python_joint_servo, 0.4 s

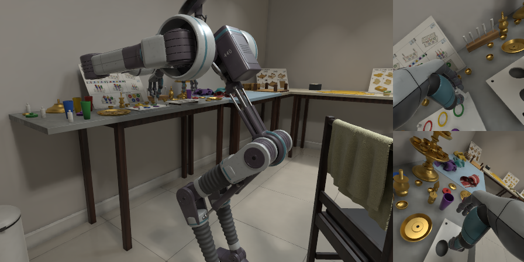R joints 142 71 -111 117 66 -111 131, 632 -494 913, 0 -2 -100, -1 -100 2, 82, tips 21 7 153, 34 108 155, 9 110 155. L joints 116 13 -85 111 45 -97 89, 658 -187 891, 3 0 -100, -100 7 -3, 10, tips 22 -42 152, 34 -73 155, 9 -72 154. Torso joints 324. Base. Camera -550 932 1047, 60 -77 -24, -79 -61 0
right.servo_j([2.479, 1.244, -1.930, 2.034, 1.147, -1.935, 2.287])
right.gripper.move(0.082)
right.move_thumb(0.021, 0.007, 0.153)
right.move_index(0.034, 0.108, 0.155)
right.move_middle(0.009, 0.110, 0.155)
left.servo_j([2.025, 0.226, -1.477, 1.946, 0.781, -1.694, 1.555])
left.gripper.move(0.010)
left.move_thumb(0.022, -0.042, 0.152)
left.move_index(0.034, -0.073, 0.155)
left.move_middle(0.009, -0.072, 0.154)
torso.move(0.324)
base.move(0.000, 0.000, 0.000)

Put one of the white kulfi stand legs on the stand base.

right.move_index(0.034, 0.109, 0.155)
right.move_middle(0.009, 0.110, 0.154)
left.servo_j([2.004, 0.227, -1.493, 1.943, 0.754, -1.681, 1.559])
left.gripper.move(0.000)
left.move_thumb(0.023, -0.056, 0.148)
left.move_index(0.032, -0.064, 0.152)
left.move_middle(0.009, -0.067, 0.152)
